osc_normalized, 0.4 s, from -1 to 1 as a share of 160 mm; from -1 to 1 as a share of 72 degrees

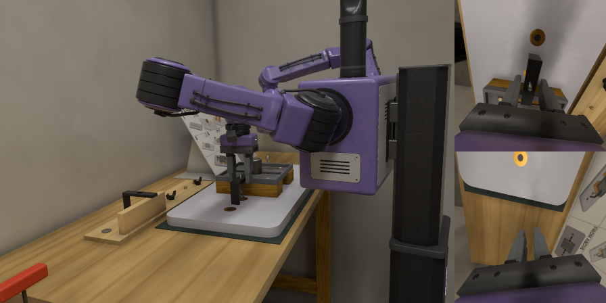R 460 -380 145, 0 1 -100, 85 52 0, 18. L 332 88 88, 0 0 -100, 99 15 0, 38. Base. Camera -186 945 363, 54 -82 -20, -84 -54 -6

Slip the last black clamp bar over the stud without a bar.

[0.000, 0.000, 0.000, 0.000, 0.000, 0.000, 0.61, 0.212, 0.181, 0.303, 0.000, -0.001, 0.189, 0.20, 0.000, 0.000, 0.000]
